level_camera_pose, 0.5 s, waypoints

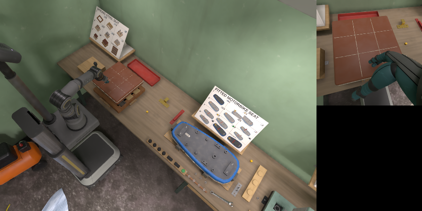R -355 1249 937, -56 76 34, 82 56 11, 79, tips 13 -6 105, 18 86 105, 3 85 105. Base. Camera 1515, 6 86 50, 100 -7 0
R411812484444576534582556511079t500500500i500500500m500500500 B500500500

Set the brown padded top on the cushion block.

R454824477443549566551584482078
